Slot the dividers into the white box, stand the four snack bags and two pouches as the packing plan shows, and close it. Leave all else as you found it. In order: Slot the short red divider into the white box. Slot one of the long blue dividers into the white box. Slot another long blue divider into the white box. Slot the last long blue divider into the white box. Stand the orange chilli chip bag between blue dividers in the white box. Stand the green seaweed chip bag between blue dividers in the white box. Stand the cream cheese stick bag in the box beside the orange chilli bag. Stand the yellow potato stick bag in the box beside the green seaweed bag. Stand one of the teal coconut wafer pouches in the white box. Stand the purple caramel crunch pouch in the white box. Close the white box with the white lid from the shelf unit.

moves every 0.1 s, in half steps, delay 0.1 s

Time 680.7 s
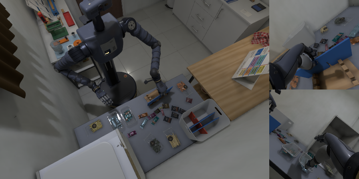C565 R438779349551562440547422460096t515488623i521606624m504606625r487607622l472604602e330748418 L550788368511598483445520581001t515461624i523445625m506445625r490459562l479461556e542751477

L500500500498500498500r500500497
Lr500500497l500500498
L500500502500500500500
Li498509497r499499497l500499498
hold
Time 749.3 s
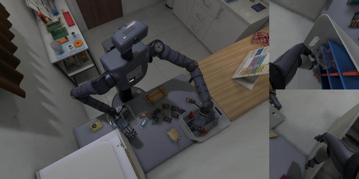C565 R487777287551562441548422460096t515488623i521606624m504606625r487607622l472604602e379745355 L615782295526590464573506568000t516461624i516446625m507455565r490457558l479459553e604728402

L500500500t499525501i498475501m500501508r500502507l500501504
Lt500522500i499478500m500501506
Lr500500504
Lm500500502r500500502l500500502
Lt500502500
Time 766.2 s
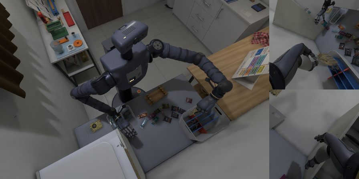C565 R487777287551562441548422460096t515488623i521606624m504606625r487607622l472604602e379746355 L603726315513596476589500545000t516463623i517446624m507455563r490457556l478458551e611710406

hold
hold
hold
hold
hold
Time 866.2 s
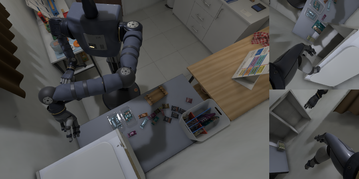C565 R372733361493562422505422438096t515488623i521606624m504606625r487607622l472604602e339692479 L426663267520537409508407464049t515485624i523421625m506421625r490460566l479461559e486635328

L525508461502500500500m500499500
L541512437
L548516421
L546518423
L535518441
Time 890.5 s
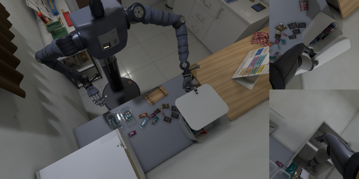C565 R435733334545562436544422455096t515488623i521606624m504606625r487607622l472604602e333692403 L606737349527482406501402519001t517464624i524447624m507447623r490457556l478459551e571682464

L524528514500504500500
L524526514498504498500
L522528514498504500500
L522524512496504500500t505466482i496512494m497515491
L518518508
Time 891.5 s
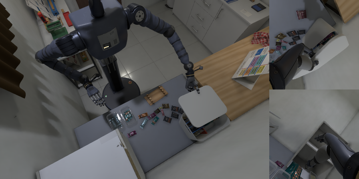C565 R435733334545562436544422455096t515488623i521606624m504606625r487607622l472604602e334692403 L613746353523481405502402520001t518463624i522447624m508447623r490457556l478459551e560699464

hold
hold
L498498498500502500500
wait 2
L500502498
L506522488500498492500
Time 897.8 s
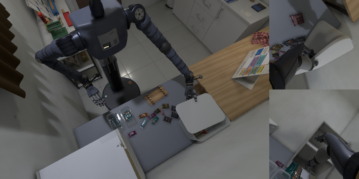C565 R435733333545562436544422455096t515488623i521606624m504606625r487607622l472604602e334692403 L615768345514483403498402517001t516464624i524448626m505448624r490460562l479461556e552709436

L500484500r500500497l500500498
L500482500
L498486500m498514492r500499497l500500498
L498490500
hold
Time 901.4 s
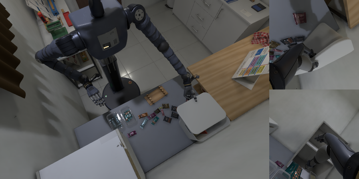C565 R435733334545562436544422455096t515488623i521606624m504606625r487607622l472604602e334692403 L615769345527482405498402518012t515471624i523443626m507443624r490457556l478459551e549712439

Lt500508500i501491500r500502506l501502505
Lt500499500i501496500m499497500r500501503l500501503
Lt500496500r500500502l500500503
Lr500500502l500500502
hold
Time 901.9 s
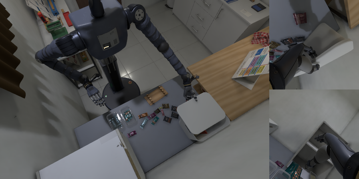C565 R435733334545562436544422455096t515488623i521606624m504606625r487607622l472604602e334692403 L615770345526482405498402518029t515476624i524433626m506433625r490460562l478460557e549712439

Lr500500502l501500501
Lr500500502l501500501
Lr500500502
L500498502502500502500
L494496514512502502500l500501501
L485494526522504504500i500499500m500499500
L477496536528504505500
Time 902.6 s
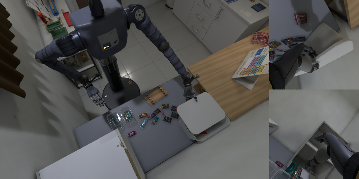C565 R435733333545562436544422455096t515488623i521606624m504606625r487607622l472604602e334692403 L615769346526486405499401514027t515474624i524433626m506432625r490460566l479461559e550711442

L473496541530504505500t500501500i500499500m500499500e561434561
L473494541534504505500i500499500e563422545
L471494541536506507500e559418529
L477500526528504507500e538444507
L482510498518500504500e512482486
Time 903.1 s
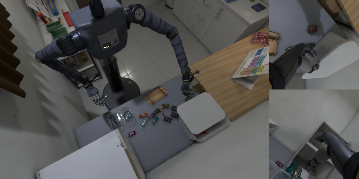C565 R435733334545562436544422455096t515488623i521606624m504606625r487607622l472604602e333692403 L608769356522515404503401485029t515475624i524431626m506431625r490460566l479461560e566693457

L491512474510500502500
L505506466
L517500464
L517500466
L517500468
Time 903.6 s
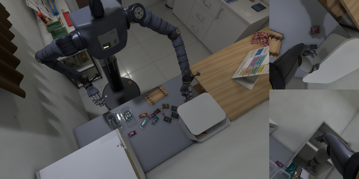C565 R435733334545562436544422455096t515488623i521606624m504606625r487607622l472604602e334692403 L608771350521524405505403477030t515476624i524431626m506431625r490460566l479461560e566693448

L517502468t500499500
L517500468
L515502472
L514500478t500498500
L510500482
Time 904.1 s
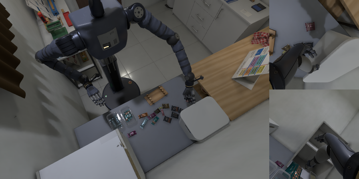C565 R435733334545562436544422455096t515488623i521606624m504606625r487607622l472604602e334692403 L612771343521524405505403477031t515477625i524431626m506431625r490460566l479461560e564695440

L506500488t501497500
L504500492
L504502494
Lt502498499
hold
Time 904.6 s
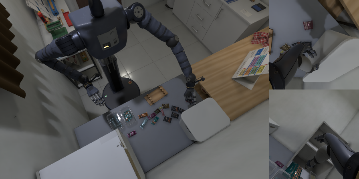C565 R435733334545562436543422455096t515488623i521606624m504606625r487607622l472604602e334692403 L613771341521524405505403477030t514476625i524431626m506431625r490460566l479461560e563696436

hold
Lt503497500
L500500498
L496496506
L492490516
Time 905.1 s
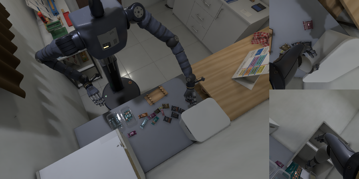C565 R435733334545562436543422455096t515488623i521606624m504606625r487607622l472604602e334692403 L613771341521524405505403477030t514476624i524431626m506431625r490460566l479461560e563696436

L483478526t501500500
L473466535t499501500
L463454545t499502500
L455444547
R500500500 L451440545t499501500
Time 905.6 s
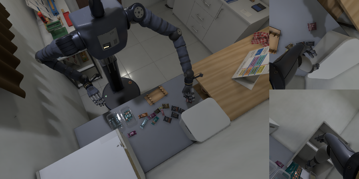C565 R435733334545562436544422455096t515488623i521606624m504606625r487607622l472604602e334692403 L606762349522524405505403476029t516475624i524431626m506431625r490460566l479461560e570687454

L453442539
L467456527
L480474514
L490490506
hold
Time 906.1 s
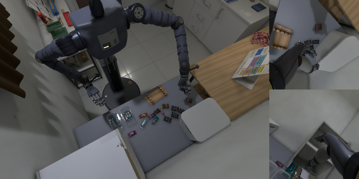C565 R435733334545562436544422455096t515488623i521606624m504606625r487607622l472604602e334692403 L597751357521524405505403476029t515476624i524431626m506431625r490460566l479461560e572680465

hold
hold
L518514482504500502500t500505500i500495500m500495500
L535532463510500504500t500504500i500496500
L549544449516500504500t500510500i500490500m500490500
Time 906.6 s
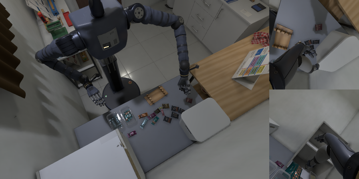C565 R435733334545562436544422455096t515488623i521606624m504606625r487607622l472604602e334692403 L600753355521526406506404474034t515478624i524429626m506429625r490460566l479461560e572683459

L557550443518500504500t500503500i500497500m500497500
L553548445518500504500t500510500i500490500m500491500
L543542455514498504500t500503500i500498500m500497500
L527530467508498502500t500507500i500494500m500493500
L516522480
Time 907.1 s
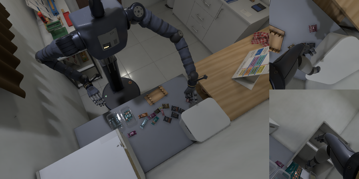C565 R435733333545562436544422455096t515488623i521606624m504606625r487607622l472604602e334692403 L612765342520539410509408462053t515487624i524419626m506419625r490460566l479461560e568689438

L512518484
L510518486
R500500500 L506514490
L502512496
L500508500
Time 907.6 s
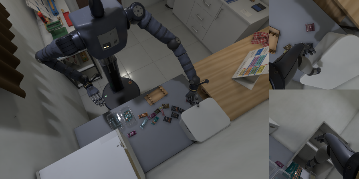C565 R435733334545562436544422455096t515488623i521606624m504606625r487607622l472604602e334692403 L615770338520540411509408461060t515491624i524416626m506416625r490460566l479461560e564692427

L500508502
L500508500
L500508500
L500508500
L500510500
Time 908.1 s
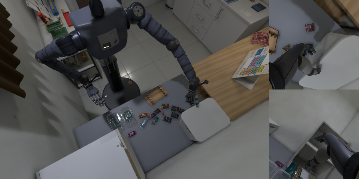C565 R435733334545562436544422455096t515488623i521606624m504606625r487607622l472604602e334692403 L615773338520540411509408461061t515492624i524416626m506416625r490460566l479461560e562693425

L500508500
L500506500t501496500
L500506498502500500500
Lt501494500
L500504500
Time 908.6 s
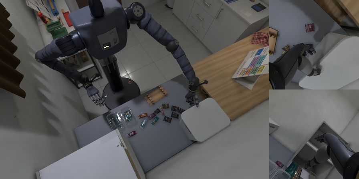C565 R435733334545562436544422455096t515488623i521606624m504606625r487607622l472604602e334692403 L615773338520540411509408461064t515495624i524416626m506416625r490460566l479461560e562694424

Lt501493501
Lt501492501
L500504498t501491501
L502504496t501491500
L502506494t501490500
L504506492
L504506490t502490500
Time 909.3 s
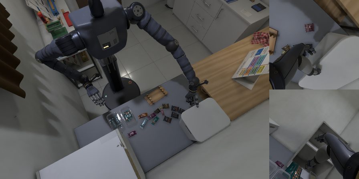C565 R435733334546562436543422455096t515488623i521606624m504606625r487607622l472604602e334692403 L615773338520540411509408461062t514493624i524416626m506416625r490460566l479461560e561694423

hold
L502506492t503490500
L504506492t503490500
Lt503489500
L502508494
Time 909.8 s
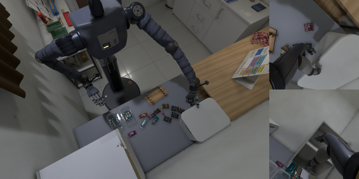C565 R435733334545562436543422456096t515488623i521606624m504606625r487607622l472604602e334692403 L616773336520539410509408462061t514492624i524416626m506416625r490460566l479461560e560693420

hold
hold
Lt503489500
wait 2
L498508502
L496508506t503488500
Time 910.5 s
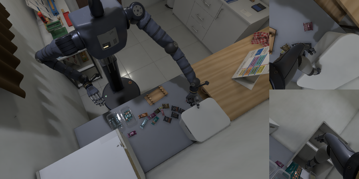C565 R435733334546562436543422455096t515488623i521606624m504606625r487607622l472604602e334692403 L616773335520539410509408462061t515492624i524416626m506416625r490460566l479461560e560693419

L496510510
L494510514
L492510518
L492508524
L493508526t499486499
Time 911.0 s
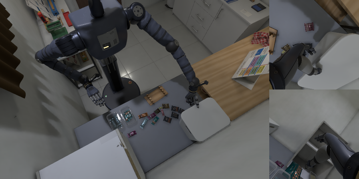C565 R435733333545562436543422455096t515488623i521606624m504606625r487607622l472604602e334692403 L614773337520540410509408461062t517493625i524416626m506416625r490460566l479461560e562693426

L490508524
L490506520t499486499
L492504518
L494502512t500491499
L494502506t501495499
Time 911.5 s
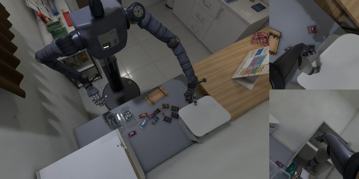C565 R435733334545562436544422455096t515488623i521606624m504606625r487607622l472604602e334692403 L612773343520540411509408461053t515484624i524416626m506416625r490460566l479461560e565693433

Lt500496499
Lt500498500
Lt500499500
Lt500501500
Lt500501500
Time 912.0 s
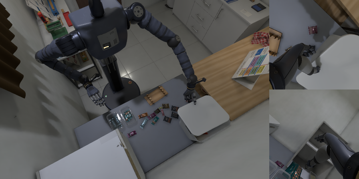C565 R435733334545562436544422455096t515488623i521606624m504606625r487607622l472604602e334692403 L612773343520540411509408461054t515485624i524416626m506416625r490460566l479461560e565693433

Lt500501500m500501500
L502498500498500500500t501501501
L502496498494500498500t501499501i500501500m500502501
L504496498492500498500m500501500
L504496498490500498500t501499500i500503500m500502500
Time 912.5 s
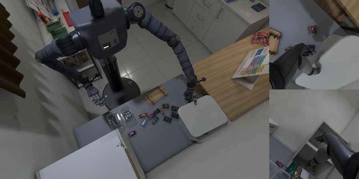C565 R435733334545562436544422455096t515488623i521606624m504606625r487607622l472604602e334692403 L612772343521537409508407464058t515490625i524417626m506417626r490460566l479461560e565693435

L504496496488500498500t501494500i500502500
L502496496486500496500t501488499i499505500m500505499r500500497l500499498
L504494498482500496500t501476496i499511499m500512498l501500497
L506494500478500494500t501475494i499512498m500513497r500500497l501500497
L508498502474500495500t502475493i499511498m500511497r500500497l501499497
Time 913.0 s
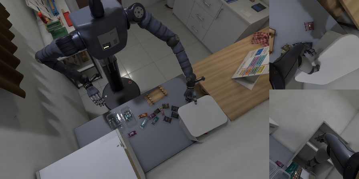C565 R435733334545562436544422455096t515488623i521606624m504606625r487607622l472604602e334692403 L613770342522522405505402479028t515471622i523428625m506428623r490460563l479461557e564696438

L508500502472500493500t501490497i500503499m500503499r500500497l501499497
L510498500470500493500t501493499i500507499m500507500r500500497
L510498498470500493500r500500497l500500498
L508498498470500493500t502487496i499510498m500510498l500500498
L508498500470500493500t502490496i499506499m500506498r500499497l500500498
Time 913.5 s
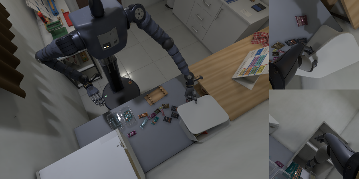C565 R435733334545562436544422455096t515488623i521606624m504606625r487607622l472604602e334692403 L615769341522497402500400503007t516460620i523437623m506438622r490460559l479460554e557705439

L506500500478500494500t501495499i500504500m500504500r500499497l500499498
L504502500486500496500t500503502i501499501m500500501l500499498
Lt500506503i501497502m500499502r499499498
Lt500504502r499498500l500499500
Lt500510503i501496502m500495503r500502507l501503506
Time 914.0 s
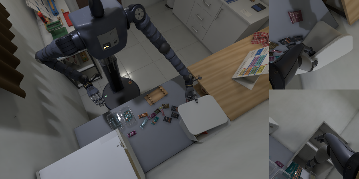C565 R435733334545562436544422455096t515488623i521606624m504606625r487607622l472604602e334692403 L617768342521483404496402517010t515464623i523438624m506439623r490459556l479459551e550710434

Lt500504502i501503501m500502502r500501510l500502509
Lt500502501i500504500m500503501
Li500506500m500506500
Li500506500m500506500
Li500505500m500506500
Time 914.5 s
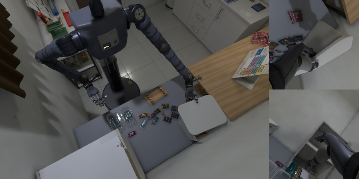C565 R435733334545562436544422455096t515488623i521606624m504606625r487607622l472604602e334692403 L617768342521483404496402517013t515469625i524441626m506441626r490460566l478461560e550710434

Li500506500m500506500
Lt500496499i499503499m500502499
Lt501485495i498507497m499506496r500500499l501500498
Lt503473490i497511494m499511493r500500497
Lt504467484i496516492m499516490l501500497
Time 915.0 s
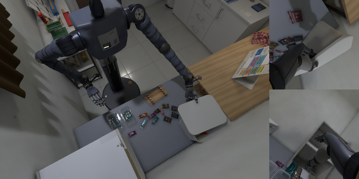C565 R435733334545562436544422455096t515488623i521606624m504606625r487607622l472604602e334692403 L617768341521483404496401517003t515465623i523447625m506447625r490460565l479461559e550710434

L500496500r500500497
L500492500i498517492m499516491r500500497l501500497
L500488500t506469485
L500484500r500500497l500500498
L500484500t503468485i496516493l500500498
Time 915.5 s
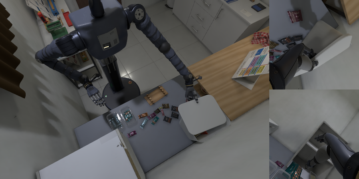C565 R435733333545562436544422455096t515488623i521606624m504606625r487607622l472604602e334692403 L617766341521483404496401516001t516464624i525448624m505448624r490460561l479461555e551710436

L498488502t502468484i495514493r500499497l500500498
L498492502498500500500
Li495515493m500514492r500499498l500499498
hold
hold
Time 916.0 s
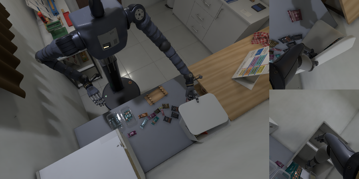C565 R435733334545562436544422455096t515488623i521606624m504606625r487607622l472604602e334692403 L617764342522483404496401517002t515465623i522448625m505448624r490459557l479460552e552710439

Li497516492r499499499l500499499
hold
L498496498
Lt502467484i494513493r500499499l500499500
hold
